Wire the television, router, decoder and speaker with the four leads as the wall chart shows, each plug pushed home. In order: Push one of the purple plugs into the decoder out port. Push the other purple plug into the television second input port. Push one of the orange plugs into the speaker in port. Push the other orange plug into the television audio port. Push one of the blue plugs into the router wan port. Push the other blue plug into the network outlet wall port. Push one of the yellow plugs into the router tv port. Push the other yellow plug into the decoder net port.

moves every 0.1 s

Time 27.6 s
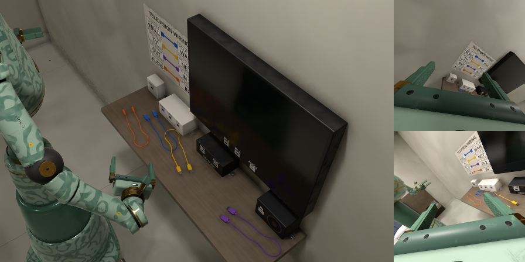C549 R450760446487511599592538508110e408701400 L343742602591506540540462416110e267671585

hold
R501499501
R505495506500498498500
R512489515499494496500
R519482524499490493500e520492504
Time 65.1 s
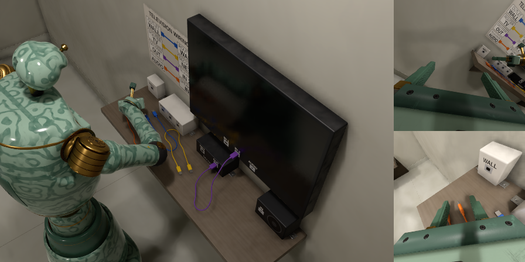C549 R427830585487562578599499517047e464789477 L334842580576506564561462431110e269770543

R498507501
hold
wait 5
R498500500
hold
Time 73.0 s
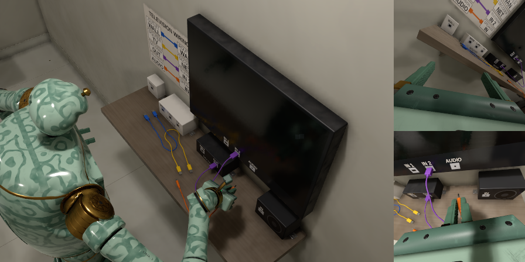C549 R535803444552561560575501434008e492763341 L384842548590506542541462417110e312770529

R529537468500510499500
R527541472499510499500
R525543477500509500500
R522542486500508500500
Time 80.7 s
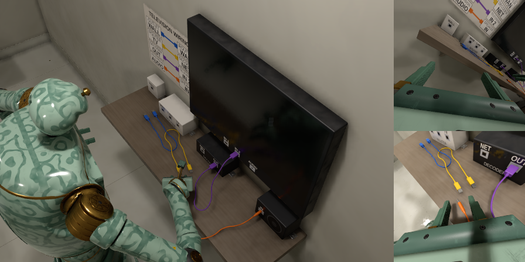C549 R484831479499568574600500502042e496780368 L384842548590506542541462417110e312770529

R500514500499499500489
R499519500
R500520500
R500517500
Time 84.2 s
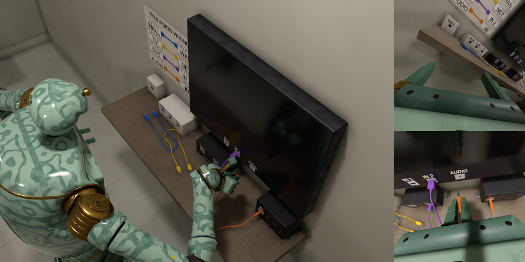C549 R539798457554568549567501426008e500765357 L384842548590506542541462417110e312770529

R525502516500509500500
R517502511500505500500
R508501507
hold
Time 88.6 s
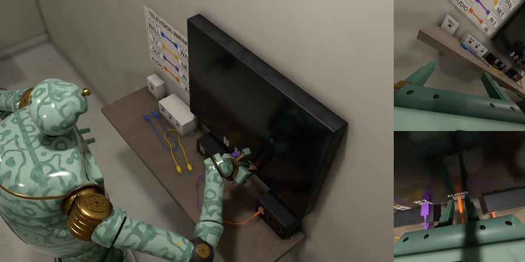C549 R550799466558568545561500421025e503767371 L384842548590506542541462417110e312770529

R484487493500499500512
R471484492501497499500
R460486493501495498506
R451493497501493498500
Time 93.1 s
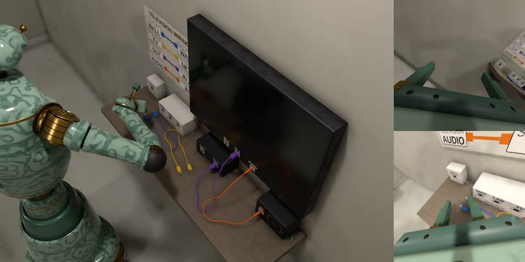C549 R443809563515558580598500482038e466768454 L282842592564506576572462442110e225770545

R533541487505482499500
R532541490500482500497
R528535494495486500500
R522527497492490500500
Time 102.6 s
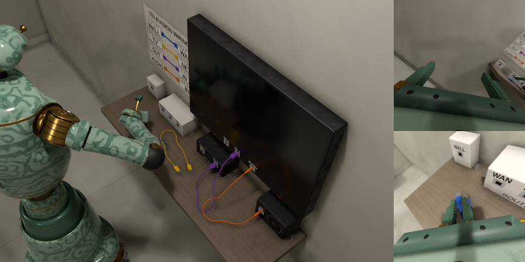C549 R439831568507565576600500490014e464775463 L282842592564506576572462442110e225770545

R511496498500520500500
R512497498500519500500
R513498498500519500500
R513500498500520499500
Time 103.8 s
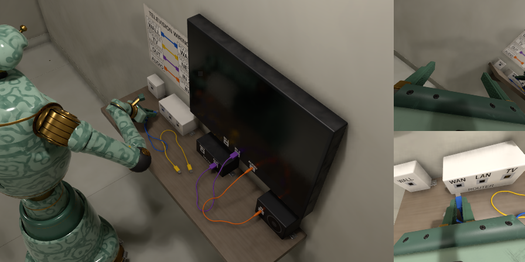C549 R453831567560564548562500422014e449793473 L282842592564506576572462442110e225770545

R506501502500507500500
hold
hold
hold
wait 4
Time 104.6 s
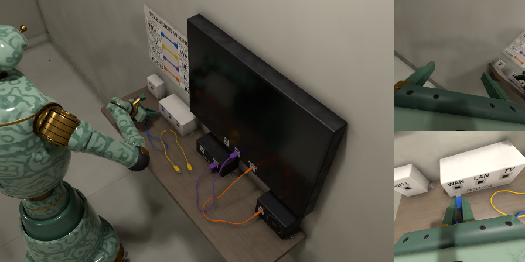C549 R454831567562564545559500419014e447794475 L282842592564506576572462442110e225770545

R503499501
R506499503
R507499504
R506500503
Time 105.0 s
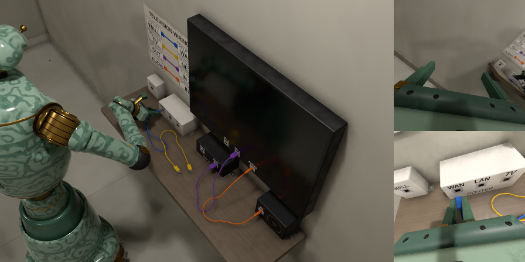C549 R456831568562564545559500419014e448793476 L282842592564506576572462442110e225770545

R505500503
R505500503
R505499504
R505499504
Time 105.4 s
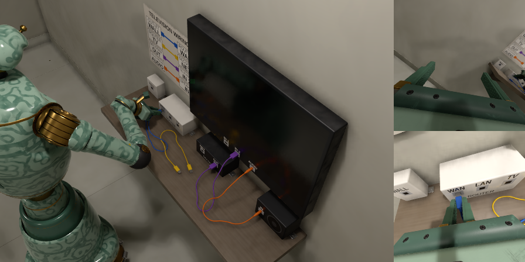C549 R458831570562564545559500419014e449793477 L282842592564506576572462442110e225770545

hold
R504499502
hold
hold
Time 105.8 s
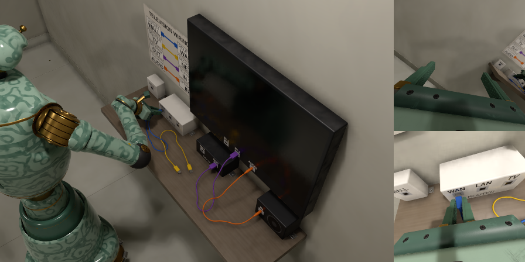C549 R459831570561565545559500419014e449792477 L282842592564506576572462442110e225770545

R505500503
R506499504
R507499505
R509500506
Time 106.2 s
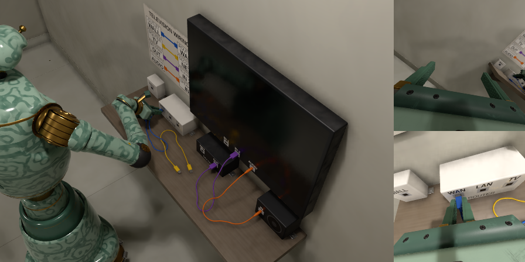C549 R459831570561565545559500419014e449792477 L282842592564506576572462442110e225770545

R511500507
R512500508
hold
hold
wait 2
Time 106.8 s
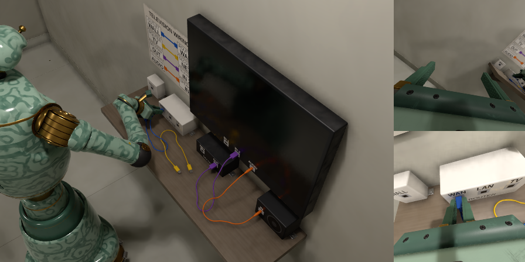C549 R460831571561565545559500419014e449792478 L282842592564506576572462442110e225770545

R506499503
R503499502
R501499500
R500499499
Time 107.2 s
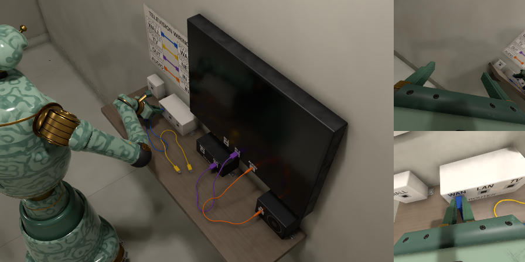C549 R460831571561565545559500419013e449792478 L282842592564506576572462442110e225770545

hold
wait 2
R500499500500500499517
hold
hold
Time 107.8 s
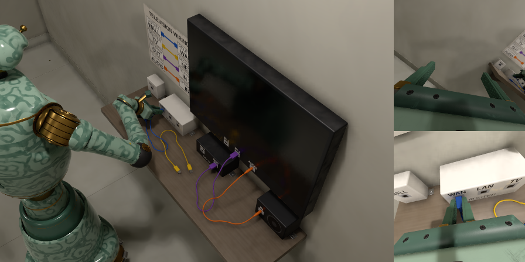C549 R460831571562564545559500420013e449792478 L282842592564506576572462442110e225770545

R500499500500500500500
hold
hold
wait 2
R493495495
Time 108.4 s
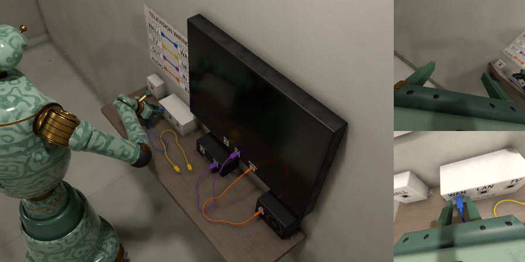C549 R460831571562564545559500420030e449792478 L282842592564506576572462442110e225770545

R486489491500498500503
R482487489500493500500
R481487490499487501500
R479487491499484501500
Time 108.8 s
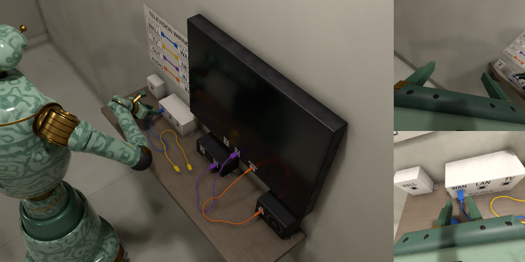C549 R454826567557565551567500426033e451791473 L282842592564506576572462442110e225770545

R477486491499482501500
R475487490499481501500
R475489491498481501503
R477496496498481501500
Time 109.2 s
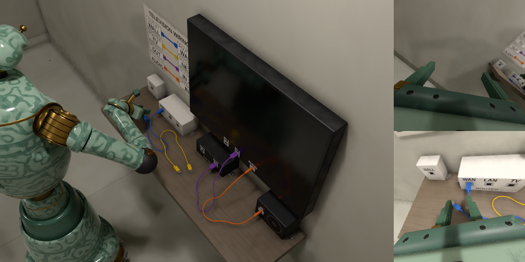C549 R444821563541566562584499445036e456786466 L282842592564506576572462442110e225770545

R481505502498481501500
R491513508499482501500
R502518512499482501500
R508519513499483501500
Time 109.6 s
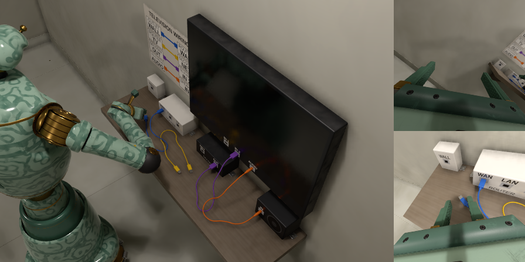C549 R439825566523568569595499469036e460781464 L282842592564506576572462442110e225770545

R509516511499485501500
R508512508499490500500
R507509506499494500500
hold
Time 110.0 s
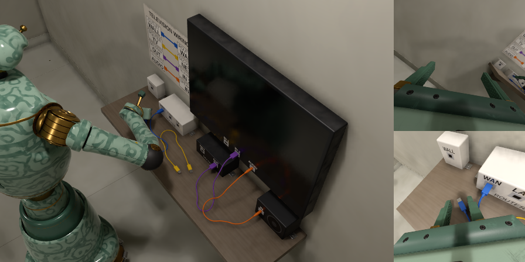C549 R442831570512569571599500484036e462777465 L282842592564506576572462442110e225770545

hold
hold
hold
hold
R500507499500500500497
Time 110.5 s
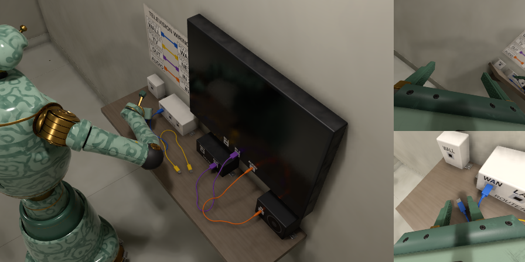C549 R443831570511569571599500485036e462777465 L282842592564506576572462442110e225770545

R500514499500500500495
R499519499
R499519499
R499516498
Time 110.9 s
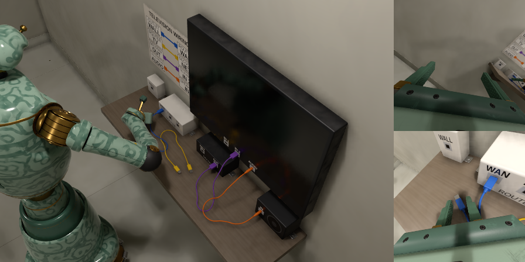C549 R442839570511570571599500485031e460780465 L282842592564506576572462442110e225770545

R499511498
R500506499
hold
R500501500500501500500
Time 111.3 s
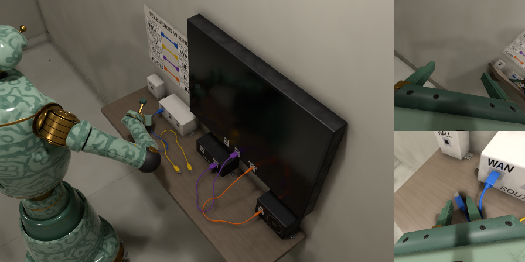C549 R442841569511569571599500485031e459781465 L282842592564506576572462442110e225770545

hold
hold
R500501500500500500468
hold
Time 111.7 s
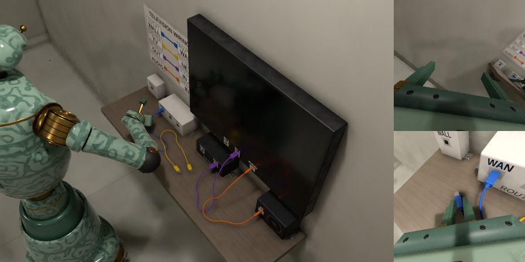C549 R442841569511569571599500484014e459782465 L282842592564506576572462442110e225770545

hold
hold
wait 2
R497494502499501500500
R493488505499503500500
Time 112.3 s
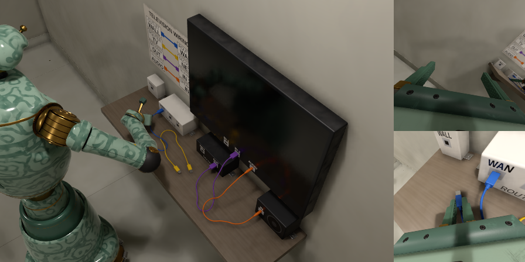C549 R442839570512570571599500483014e459782465 L282842592564506576572462442110e225770545

R490482510500508500500
R489481513500512500500
R489482518500516500500
R490486523500517500500
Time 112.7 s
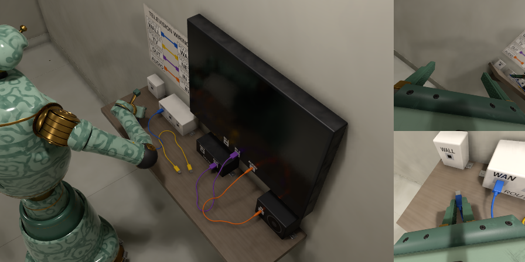C549 R437832576524570567594500466014e456786472 L282842592564506576572462442110e225770545

R491491526500518500500
R493494528500518500500
R495497529501517499500
R498499530501517499500
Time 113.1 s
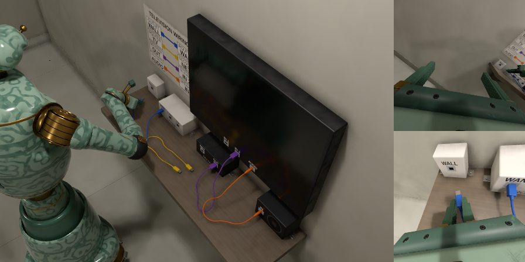C549 R435830588540569560583500444014e445793487 L282842592564506576572462442110e225770545

R502500530500518500500
R506500530500517500500
R508500526500515500500
R509500521500513500500
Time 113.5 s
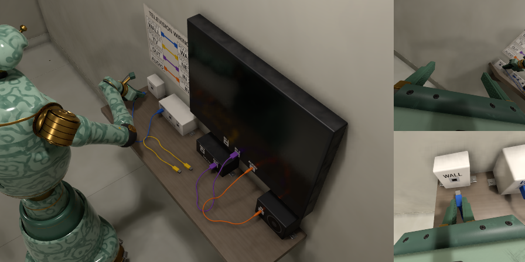C549 R437831599553570548567500426014e433794503 L282842592564506576572462442110e225770545

R508500515501509500500
R507500511501505500500
R505500506500502500500
R501500502500501500500
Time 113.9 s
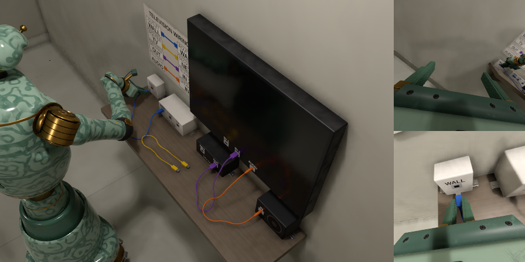C549 R439831603556570545562500422014e429791509 L282842592564506576572462442110e225770545

hold
hold
hold
hold
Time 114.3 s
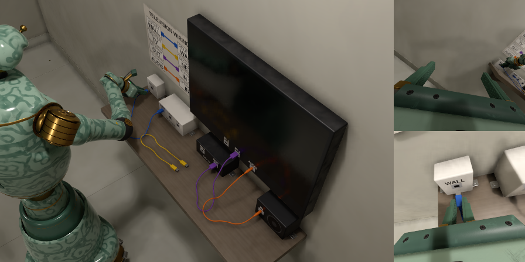C549 R439831603556569545562500421014e429791509 L282842592564506576572462442110e225770545

hold
hold
hold
hold
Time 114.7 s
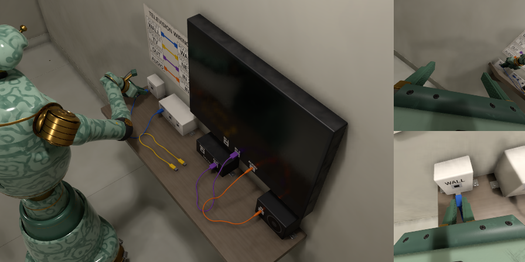C549 R439831603556569545562500421014e429791509 L282842592564506576572462442110e225770545

hold
hold
hold
hold
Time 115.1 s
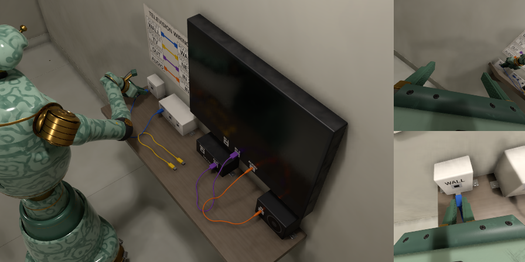C549 R439831603556569545562500421014e429791509 L282842592564506576572462442110e225770545

R504499503
R508499506500501500500
R508499507
R505500505
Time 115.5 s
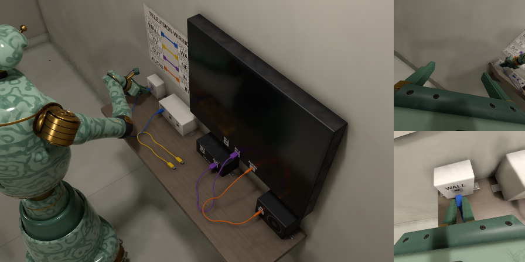C549 R442831605557570544561500421014e429790511 L282842592564506576572462442110e225770545

R504500504
R505499503
R504499503
hold
